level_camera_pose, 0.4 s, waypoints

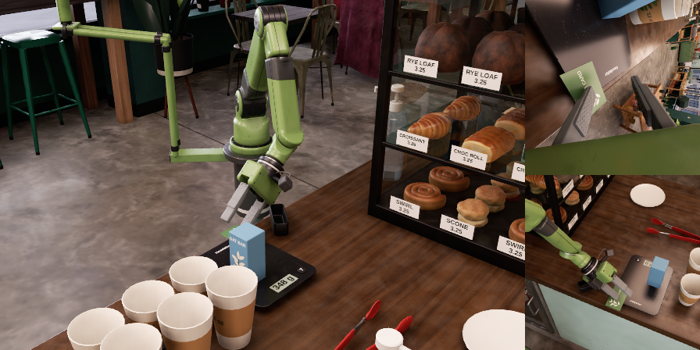R -71 647 1057, -52 64 -56, -44 -77 -47, 60. Camera 1601, -1 44 90, 100 1 0
R482662514448564444456423453060

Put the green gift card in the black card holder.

R485661524448564444456424453060
